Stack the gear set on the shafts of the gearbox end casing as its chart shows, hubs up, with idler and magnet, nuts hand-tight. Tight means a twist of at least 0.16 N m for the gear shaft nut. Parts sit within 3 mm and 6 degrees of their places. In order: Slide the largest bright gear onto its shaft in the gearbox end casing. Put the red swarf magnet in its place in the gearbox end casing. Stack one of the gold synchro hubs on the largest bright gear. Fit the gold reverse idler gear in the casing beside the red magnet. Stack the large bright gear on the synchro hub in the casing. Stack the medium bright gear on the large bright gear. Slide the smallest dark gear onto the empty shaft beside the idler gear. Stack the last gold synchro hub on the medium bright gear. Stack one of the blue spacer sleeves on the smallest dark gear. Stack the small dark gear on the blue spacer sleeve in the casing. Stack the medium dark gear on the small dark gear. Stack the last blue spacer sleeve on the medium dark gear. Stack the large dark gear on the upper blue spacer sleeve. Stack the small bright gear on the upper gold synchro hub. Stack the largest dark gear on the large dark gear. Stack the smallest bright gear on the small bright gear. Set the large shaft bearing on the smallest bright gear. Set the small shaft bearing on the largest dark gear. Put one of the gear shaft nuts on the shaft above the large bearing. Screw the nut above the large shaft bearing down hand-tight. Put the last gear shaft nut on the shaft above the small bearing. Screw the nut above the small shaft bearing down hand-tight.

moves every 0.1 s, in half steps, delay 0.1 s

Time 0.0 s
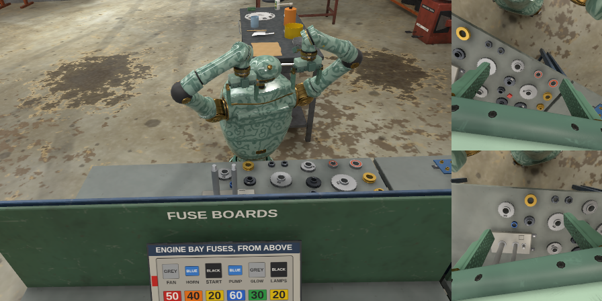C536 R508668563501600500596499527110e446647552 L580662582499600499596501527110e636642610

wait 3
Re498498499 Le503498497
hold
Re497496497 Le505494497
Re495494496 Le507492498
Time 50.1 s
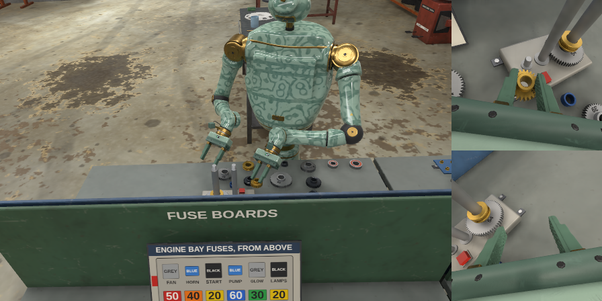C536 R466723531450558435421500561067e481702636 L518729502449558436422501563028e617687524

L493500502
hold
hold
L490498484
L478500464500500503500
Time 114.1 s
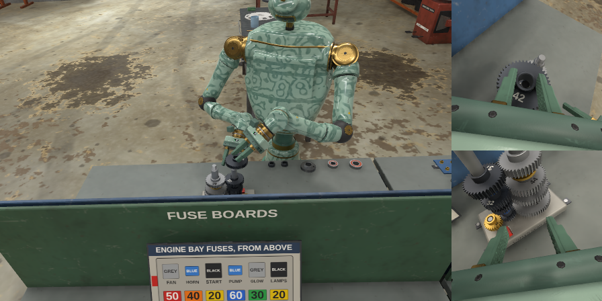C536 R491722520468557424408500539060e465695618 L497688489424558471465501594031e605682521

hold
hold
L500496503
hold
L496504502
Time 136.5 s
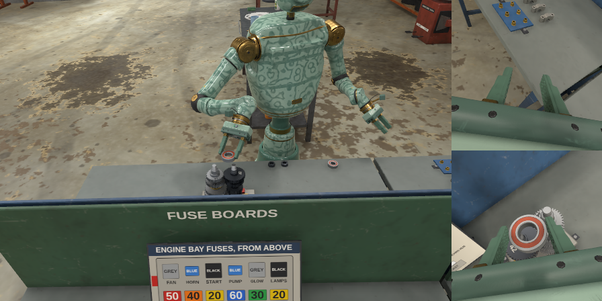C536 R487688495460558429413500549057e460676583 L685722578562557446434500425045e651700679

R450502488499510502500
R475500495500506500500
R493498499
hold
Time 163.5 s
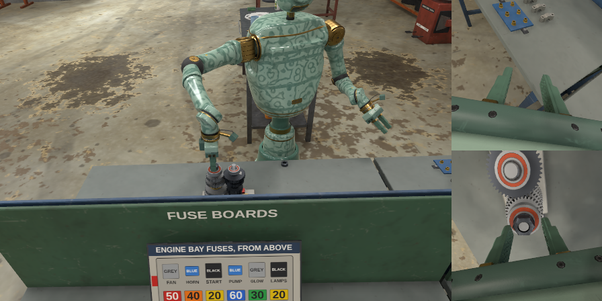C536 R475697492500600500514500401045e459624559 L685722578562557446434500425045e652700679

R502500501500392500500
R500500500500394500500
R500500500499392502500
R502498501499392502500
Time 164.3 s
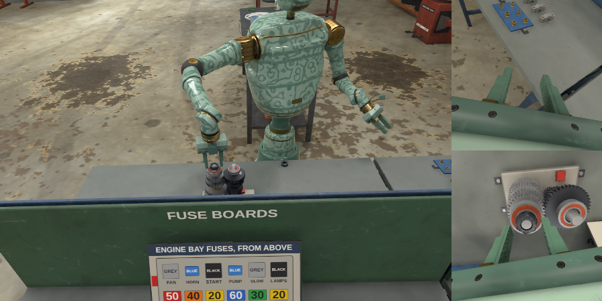C536 R475697492501600500594499534045e458628559 L685723578562557446434500425045e652699680

R500500500499392502500
R500500503499392502500
R502500501499392502500
R500498500500392500500e501500498
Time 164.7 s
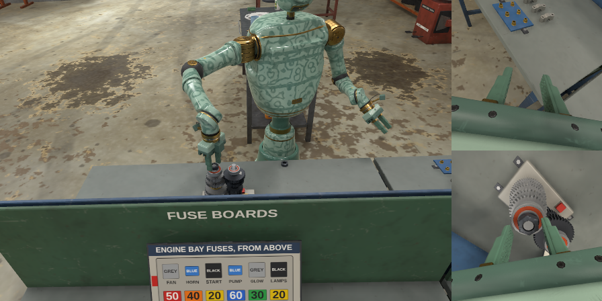C536 R475697492500600499547500588045e458629560 L685723578562557446434500425045e652699680

R500498500500392500500
R502498501499392502500
R500500503499392502500
R500500500500390500500
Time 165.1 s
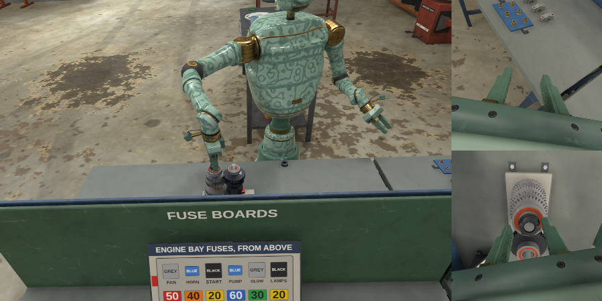C536 R475697492500600500466500594045e458630560 L685722578562557446434500425045e652700679

R500500500500392500500
R500500500497392500500e498498499
R500500500497392500500
R502498501500392500500
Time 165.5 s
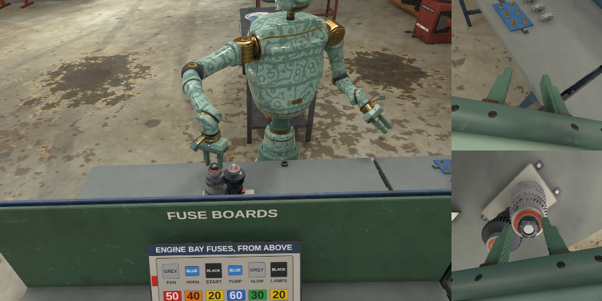C536 R475697491500600500407500538045e458631560 L685723578562557446434500425045e652700679

R500500503500392500500
R500500500498396499500
R499500502499426502500
R499498502499462502500
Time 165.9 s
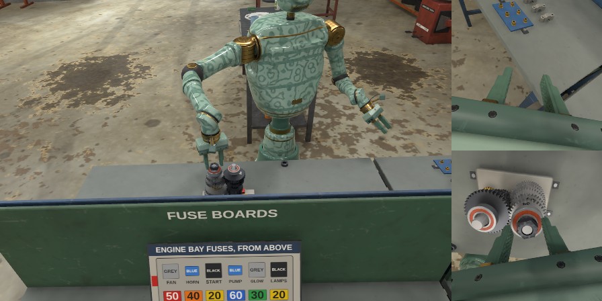C536 R475697492500600500410500457045e458632560 L685722578562557446434500425045e652700679

R500498500500482500500
R500500500500486500500
R500500500500486500500
R502498501500486500500
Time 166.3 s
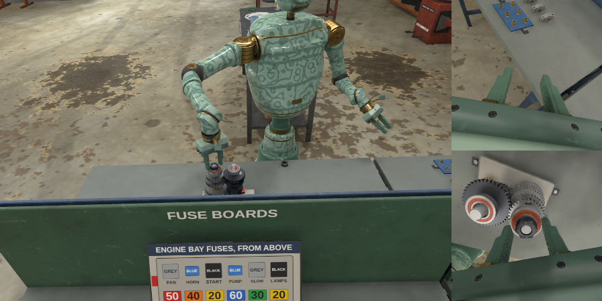C536 R475697491500600500415500447045e458633560 L685722578562557446434500425045e652700679

R502498501500486500500
R500500500500486500500
R500500500500484500500
R502500501500484500500
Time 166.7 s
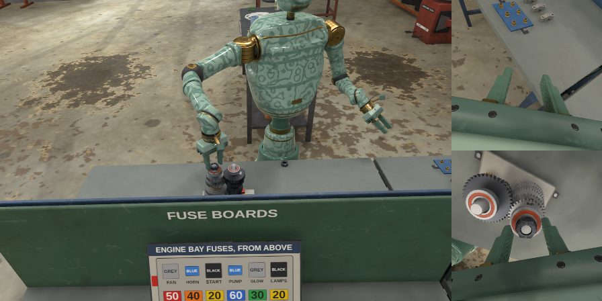C536 R475697491500600500423500436045e458633560 L685722578562557446434500425045e652700679

R502500501500484500500
R503500500501484498500e501522506
R507500501500484497500e503546503
R500504503500486500500e504556508
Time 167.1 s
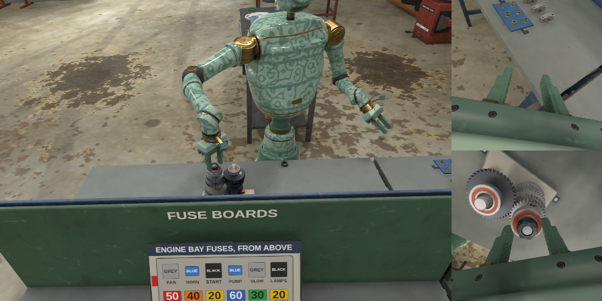C536 R476697491500600500431500428045e458635560 L685722578562557446434500425045e652700679

R493504505500492500500e502540507
R495500503e500518503
hold
hold
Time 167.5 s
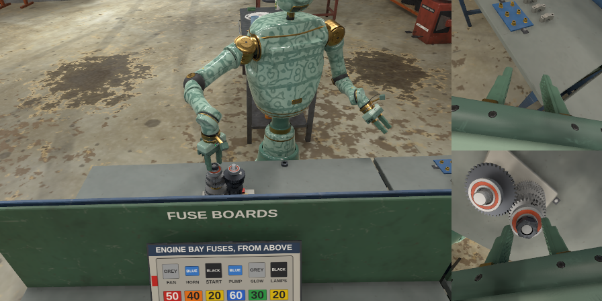C536 R475697492500600500435500424045e458643561 L685722578562557446434500425045e652700679

hold
hold
R500500500500500500460
R500500500500500500460
R500498500500500500460
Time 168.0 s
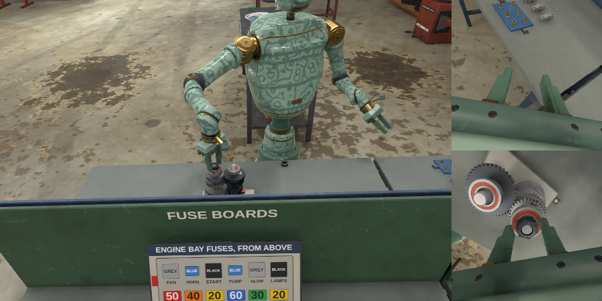C536 R475697492500600500435500424029e458643561 L685722578562557446434500425045e652700679

hold
R500498500500518500500
R500498500500560500500
R500498500502594501500
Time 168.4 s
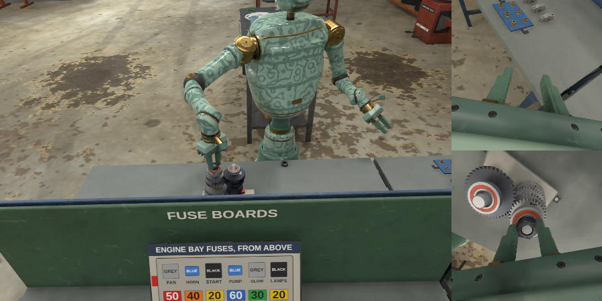C536 R475697492500600500426500433029e458643561 L685722578562557446434500425045e652700679

R502498501502606501500
R502498501503610500500
R503498503503610500500
R503498503503608500500
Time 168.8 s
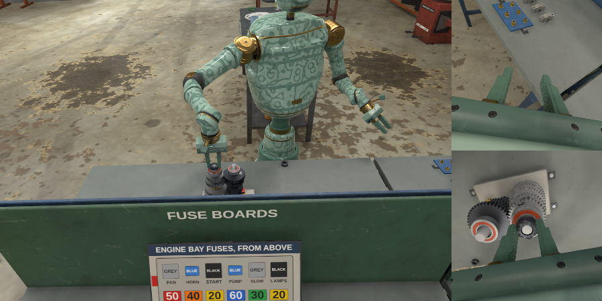C536 R475697491500600500400500508029e458642561 L685722578562557446434500425045e652700679

R505498504501608498500
R506498502501608498500
R506498502503606500500
R507498501503608500500
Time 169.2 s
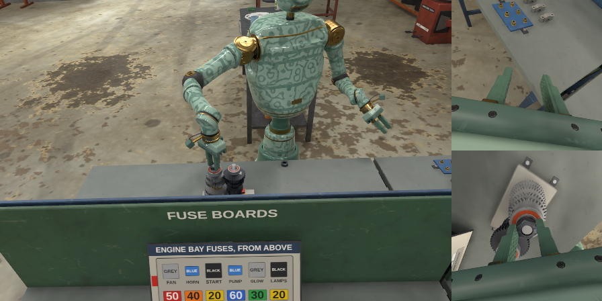C536 R474697492499600499440500580029e457641561 L685722578562557446434500425045e652700679

R509498502503608497500
R509498502503608497500
R508498499503608497500
R508498499501608498500
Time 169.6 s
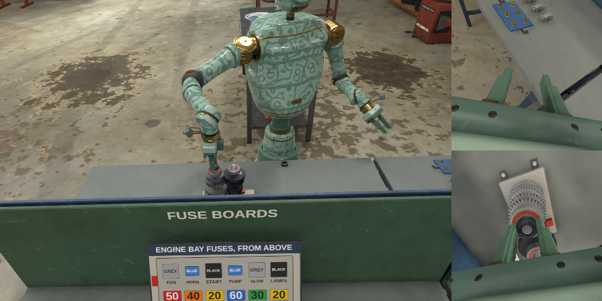C536 R474697492499600499519501598029e457640562 L685722578562557446434500425045e652700679

R508498499501608498500e501488496
R508498499503608497500
R510498498503608497500
R508498496501610498500
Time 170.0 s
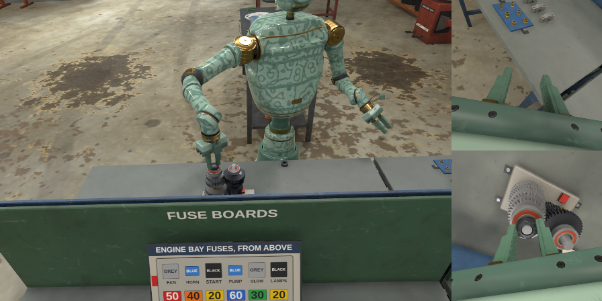C536 R475697493499600500585501552029e457638561 L685722578562557446434500425045e652700679

R508498496500608497500
R508498496500608497500
R505498497500610497500
R505498497500610497500
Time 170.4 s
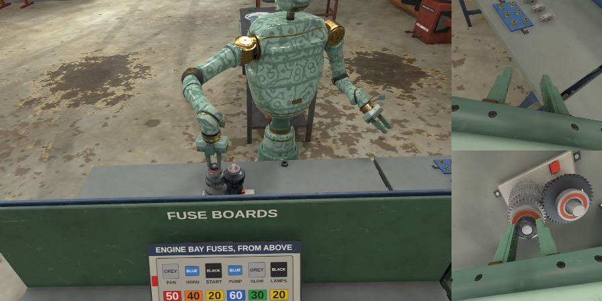C536 R475697493499600500596501472029e457637561 L685722578562557446434500425045e652700679

R505498497501610498500
R504498498501606498500
R504496498500606500500
R503496500500608500500
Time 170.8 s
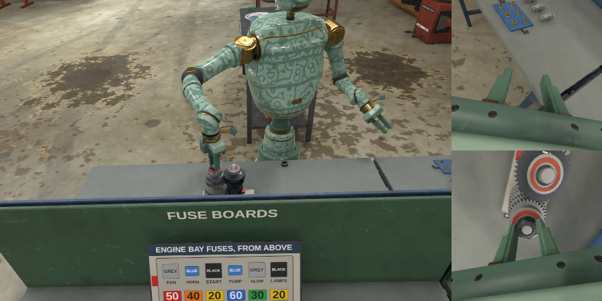C536 R475698492500600500543500410029e457637561 L685722578562557446434500425045e652700679

R503496500500608500500
R504496501500594500500
R503496503501558498500
R503496503501528498500
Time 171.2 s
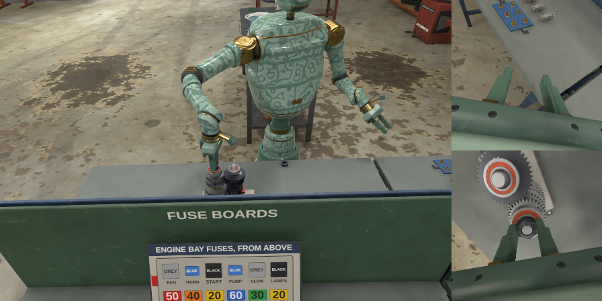C536 R475698492500600500471500404029e457636561 L685722578562557446434500425045e652700679

R503496503500518500500
R503496503500516500500
R503496503501514498500
R505496504501514498500
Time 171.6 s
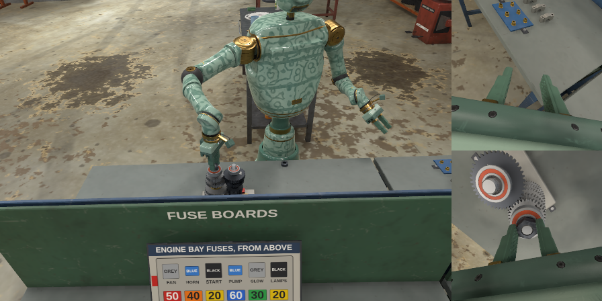C536 R475698492500600500457499410029e457636561 L685722578562557446434500425045e652700679

R507496504500514500500e501480496
R509494502500514500500e504458493
R506494502500514500500e505448491
R507494504500514500500e508444491
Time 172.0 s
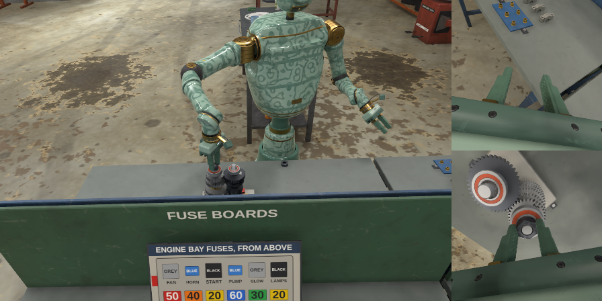C536 R476698492500600500447500415029e457631560 L685722578562557446434500425045e652700679

R502490501500516500500e512442492 Le500496500
R500490503500516500500e516444493
R499488502500516500500e516454493
R497488500500512500500e511466499
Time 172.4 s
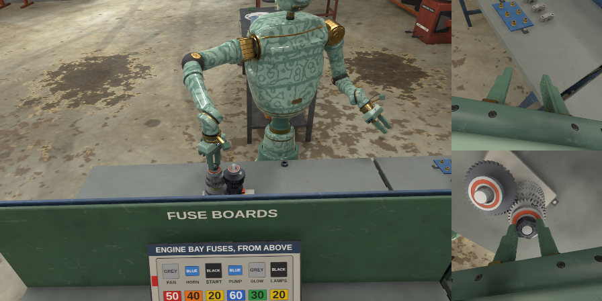C536 R476699492500600500437500422029e460620558 L685723578562557446434500425045e652699680

hold
R497486500499500502500
hold
R497486500499500502516
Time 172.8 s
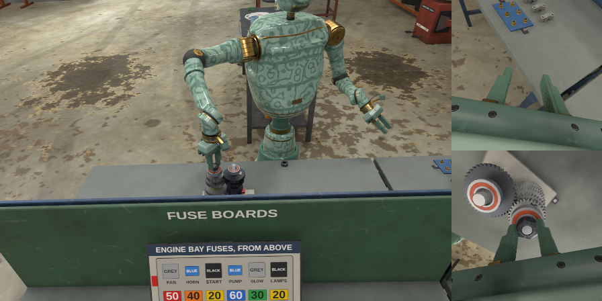C536 R476699492501600500434501425029e462616557 L685723578562557446434500425045e652700680

hold
hold
R499498504
hold
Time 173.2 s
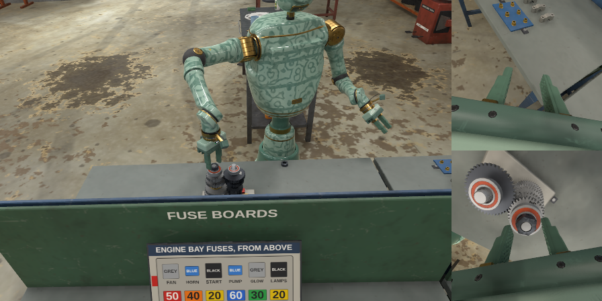C536 R476697493500600500434500425045e461615558 L685722578562557446434500425045e652699679

R500502500500470500500e494514501
R503502500500424500500e486536504
R502502501500398500500e484546507 Le500500500
R499500502502392501500
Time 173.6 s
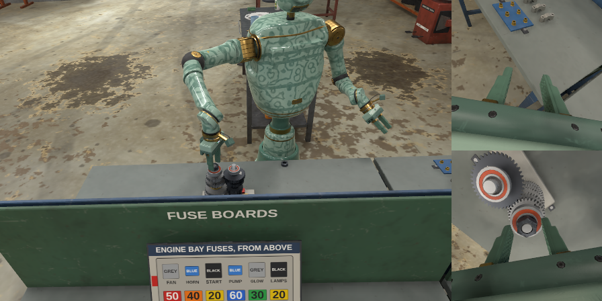C536 R476697492500600500467500406045e460619558 L685723578562557446434500425045e652700679

R498500499500392500500
R500500500500390500500
R502500501499392502500
R502500501499392502500
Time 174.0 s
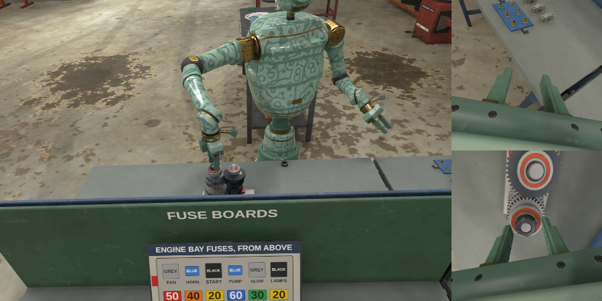C536 R476697492500600500548500412045e458624559 L685723578562557446434500425045e652699679

R500500500500392500500
R498498499500392500500
R500498500500394500500
R500500500500392503500e503498497
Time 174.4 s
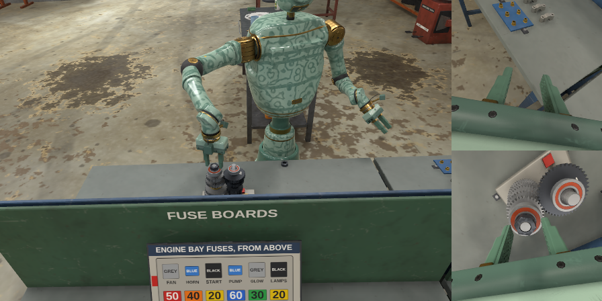C536 R476697492500600500597500476045e458626560 L685723578562557446434500425045e652699679

R500500500499390502500
R502498501500392500500
R499500502500392500500
R500500500500392500500
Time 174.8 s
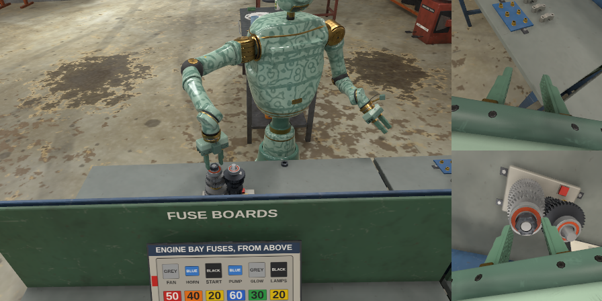C536 R476697492500600500583500556045e458627560 L685723578562557446434500425045e652699679

R500500500499390502500
R500500500499392502500
R500498500499392502500e500500500
R500498500500390500500
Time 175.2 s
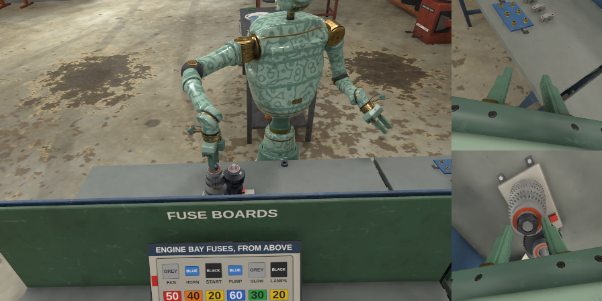C536 R475697492500600500514500599045e458629560 L685722578562557446434500425045e652699679

R500500500500390500500
R500502500499392502500
R500498500497392500500
R500498500500392500500e500500500
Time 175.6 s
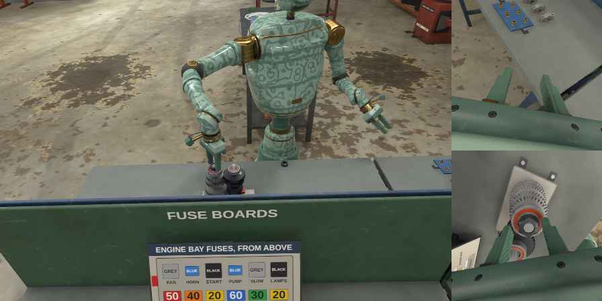C536 R475697492500600500435500576045e458630560 L685723578562557446434500425045e652699680

R500500500500392500500
R501500498500390500500
R499500502499392502500
R499498502497392500500
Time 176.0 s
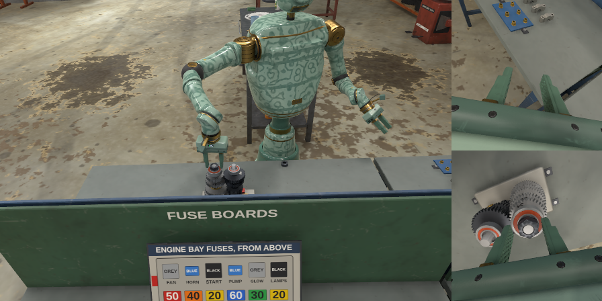C536 R475697492500600500400500492045e458631560 L685722578562557446434500425045e652700679

R500498500498418499500
R500500500500456500500
R500500500500478500500
R500500500500486500500e501494498
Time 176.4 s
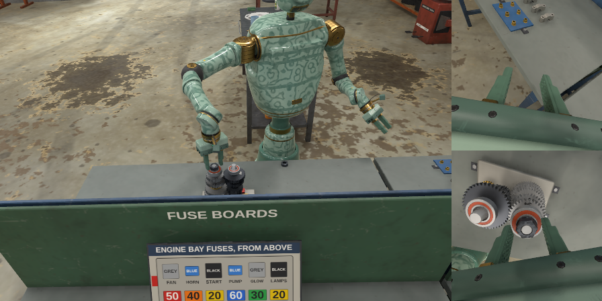C536 R475697491500600500412500453045e458632560 L685722578562557446434500425045e652700679

R500498500500486500500
R500498500500484500500
R499500502500486500500
R500500500500486500500
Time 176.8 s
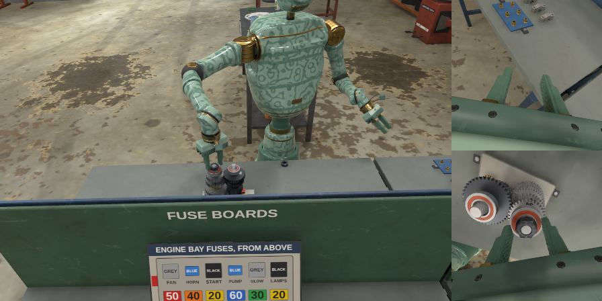C536 R475697492500600500418500443045e458631560 L685723578562557446434500425045e652699679

R500500500500484500500
R502498501500484500500
R504500501500486500500e499514504
R502500501500486500500e499528504
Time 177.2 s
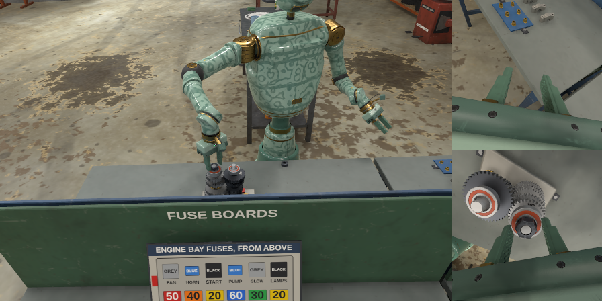C536 R476697491500600500426500432045e458633560 L685722578562557446434500425045e652699679

R506502499500484500500e503542503
R504502501501484498500e506554505
R496504505501490498500e504550508
R493502502
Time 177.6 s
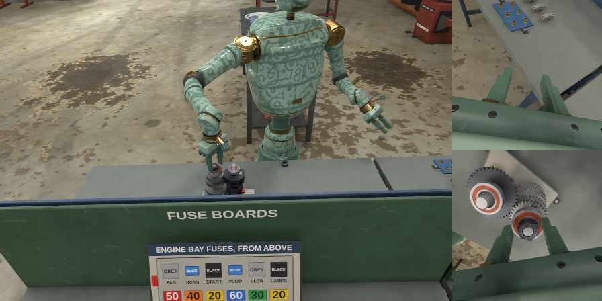C536 R476697491500600500434500425045e459641560 L685722578562557446434500425045e652700679

hold
R500496500
hold
R500498500500500500460
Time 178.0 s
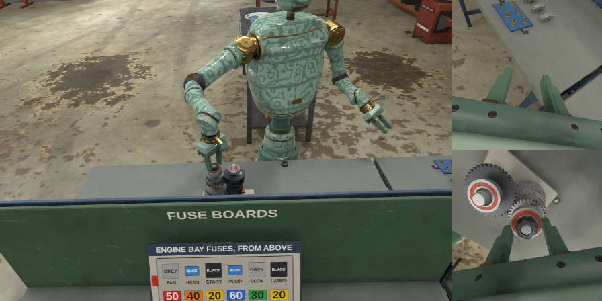C536 R475697492500600500434500425045e459643561 L685722578562557446434500425045e652700679

R500500500500500500460
R502500501500500500460
hold
R500500500500524500500
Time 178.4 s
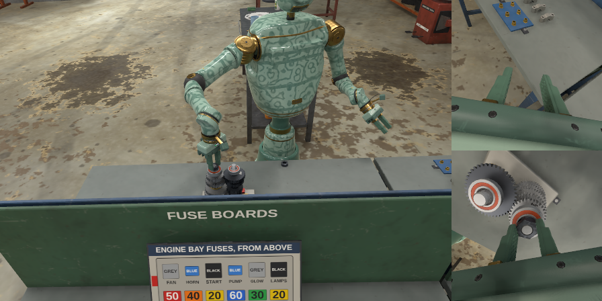C536 R475697492500600500434501425029e459643561 L685722578562557446434500425045e652700679

R500500500500570500500
R500500500502600501500
R502500501502606501500
R502500501502606501500
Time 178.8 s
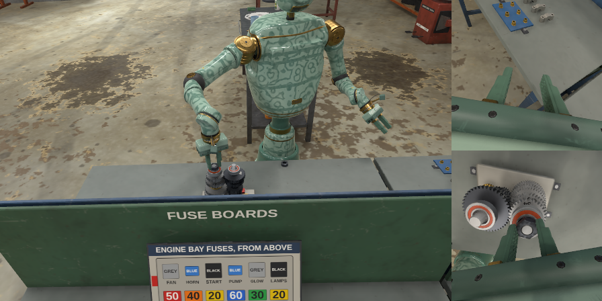C536 R475697491500600500404500471029e458643561 L685722578562557446434500425045e652700679

R503500503503608500500
R504500501503608500500
R506500502503608500500
R506500502501608498500
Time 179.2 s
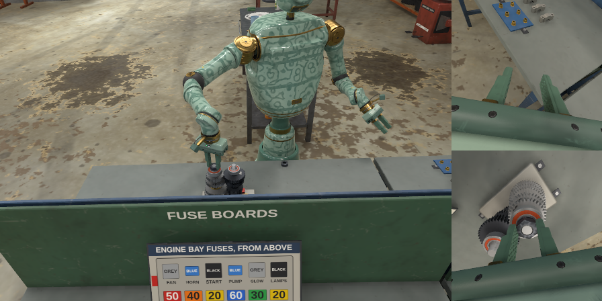C536 R475697492500600500414500552029e458642561 L685722578562557446434500425045e652700679

R509500502501608498500
R509500502504610498500
R510500500503608497500
R510500500501608498500
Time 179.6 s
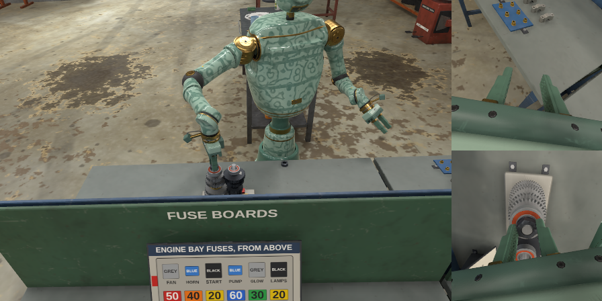C536 R474697492499600499492501600029e457640561 L685722578562557446434500425045e652700679

R510500500501608498500
R511498499503610497500
R511498499503608497500
R511498496501608498500
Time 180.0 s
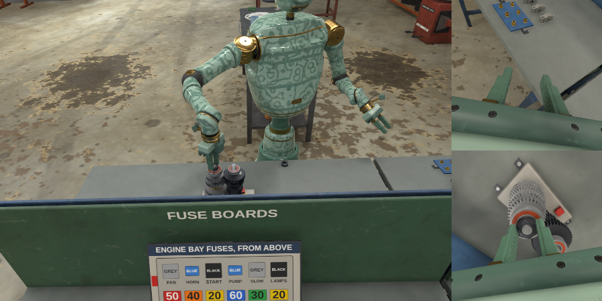C536 R474697492499600500560501580029e457640561 L685722578562557446434500425045e652700679

R511498496500608497500
R511498496500610497500
R509498495500610497500
R509498495500610497500e500488500
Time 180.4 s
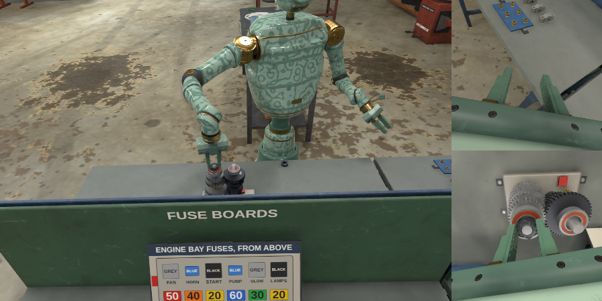C536 R475698493499600500600501508029e457639561 L685722578562557446434500425045e652700679

R508498496500608497500
R508498496500606497500
R508498496500608497500
R508498496500608497500
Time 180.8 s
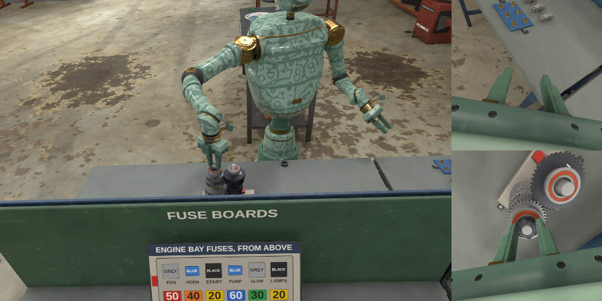C536 R475698493499600500573501432029e457637561 L685722578562557446434500425045e652700679

R507498498500608497500
R507498498500610497500
R506498499501608498500
R507498501501588498500
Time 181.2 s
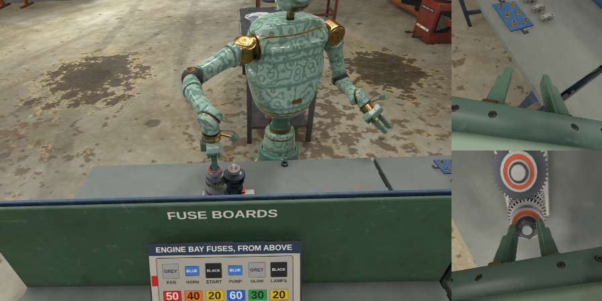C536 R476698492499600500498500400029e457636561 L685722578562557446434500425045e652700679

R507498501500548497500
R506498502500522497500
R506498502501514498500
R506498502501514498500
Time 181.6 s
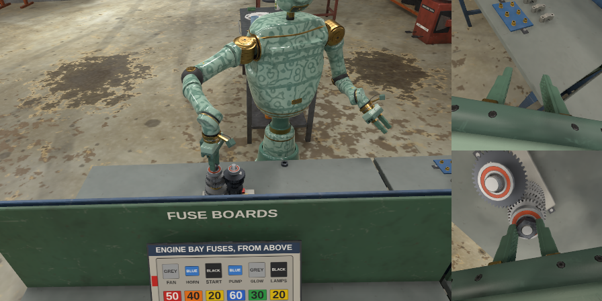C536 R475698492500600500463500407029e457636561 L685722578562557446434500425045e652700679

R506498502500514500500
R507498504501514498500
R510498503501512498500e501490498
R514496501501512498500e504466495
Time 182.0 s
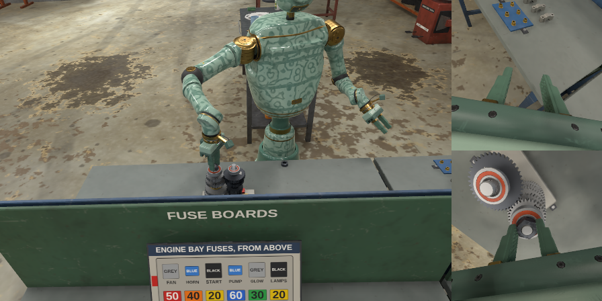C536 R475698492499600500452499412029e457636561 L685722578562557446434500425045e652700679

R509494502500514500500e505448491
R512494502500514500500e508444491
R507492501500514500500e512444492 Le500502500
R504490501498514499500e515446491 Le500500500
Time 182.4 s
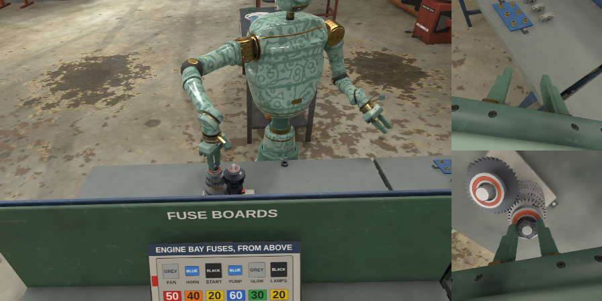C536 R476699492500600500443500418029e458627559 L685722578562557446434500425045e652699679

R504490501498514499500e515454491
R502488501500514500500e515460494
R500488500e511474496
hold
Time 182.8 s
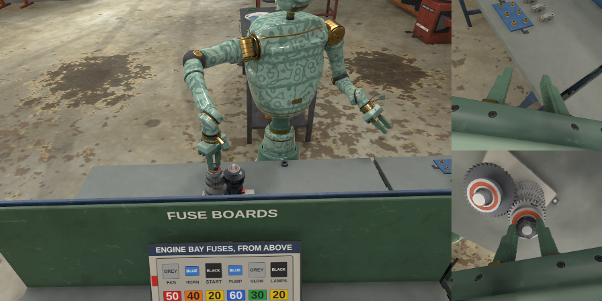C536 R476699492500600500434500424029e462617557 L685723578562557446434500425045e652699680

hold
hold
R500488500499500502516
hold
hold
